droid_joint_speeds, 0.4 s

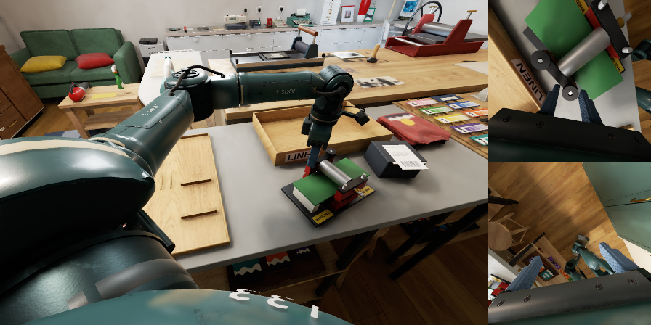R joints 128 83 -102 122 -72 110 -80, 319 -362 1093, -2 0 -100, -85 -53 2, 110. L joints 86 35 -86 79 -93 91 -28, 548 198 950, 1 -1 -100, -95 -32 0, 37. Torso joints 391. Base. Head 41 42. Camera 92 55 1326, 56 49 -67, 66 -75 0

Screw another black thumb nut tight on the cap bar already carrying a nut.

[0.00, 0.00, 0.00, 0.00, 0.00, 0.00, 0.00, 0.00, -0.03, 0.00, 0.05, 0.01, -0.04, 0.02, 1.97, 0.67, 0.000, 0.000, 0.000, 0.000, 0.00, 0.00]
